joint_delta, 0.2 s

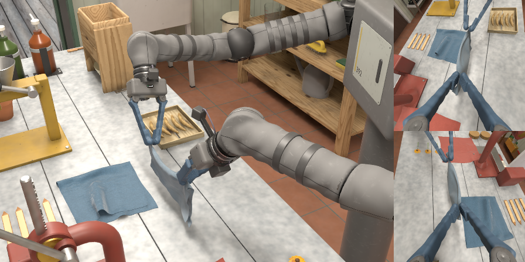R joints 73 10 -52 53 -124 102 -110, 678 33 1012, -2 64 -77, 91 33 24, 1. L joints 83 60 -83 110 -113 61 -32, 603 196 1012, 45 -45 -77, -86 -46 -24, 1. Camera 640 1046 1701, -7 -83 -55, -99 10 -3

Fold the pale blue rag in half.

R500500500500500500500499 L500500500500499500500499
